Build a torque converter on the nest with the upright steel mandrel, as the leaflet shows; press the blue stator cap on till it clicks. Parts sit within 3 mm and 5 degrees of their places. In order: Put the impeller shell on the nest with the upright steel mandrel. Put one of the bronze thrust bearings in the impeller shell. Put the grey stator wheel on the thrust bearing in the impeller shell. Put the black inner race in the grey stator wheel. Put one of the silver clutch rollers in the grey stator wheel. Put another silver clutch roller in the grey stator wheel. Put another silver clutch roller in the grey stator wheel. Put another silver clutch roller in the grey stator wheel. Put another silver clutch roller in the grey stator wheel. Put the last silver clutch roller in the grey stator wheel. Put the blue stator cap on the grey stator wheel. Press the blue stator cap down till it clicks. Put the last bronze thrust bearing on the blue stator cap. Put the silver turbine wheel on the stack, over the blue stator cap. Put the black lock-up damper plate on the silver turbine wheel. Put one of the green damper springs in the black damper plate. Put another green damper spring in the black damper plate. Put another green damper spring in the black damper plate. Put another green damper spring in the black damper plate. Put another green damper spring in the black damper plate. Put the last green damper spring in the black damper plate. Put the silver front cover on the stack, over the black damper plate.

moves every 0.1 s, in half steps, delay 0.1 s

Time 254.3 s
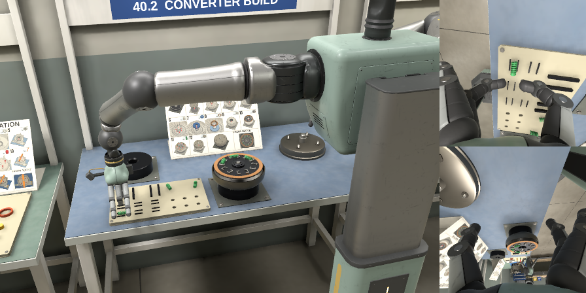C528 R596664586467594491521498402119t500431645i523603629m500567647r477603629e689569587 L414695520502600493476507597020t500520629i523400631m500482631r477398630e453582477

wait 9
L503498497
hold
hold
hold
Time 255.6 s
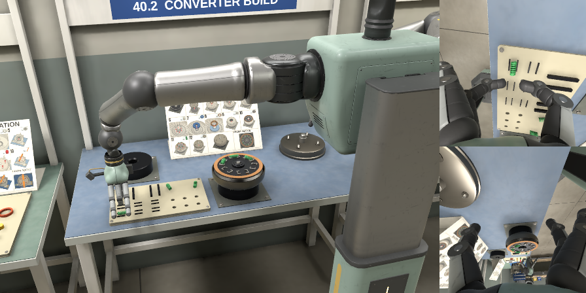C528 R596664586467594491521498402119t500431645i523603629m500567647r477603629e689569587 L414695520502600493476507597020t500520629i523400631m500482631r477398630e453582477

L504518496
L503538494
L502544493
L502540496
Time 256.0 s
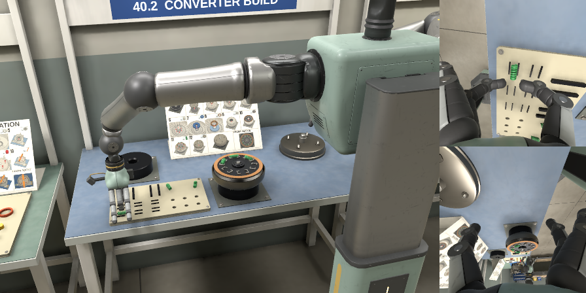C528 R596663586467594491521498402119t500431645i523603629m500567647r477603629e689569587 L414701519503600493476507597020t500520629i523400631m500482631r477398630e453584479

L503530497
L504520499
hold
hold
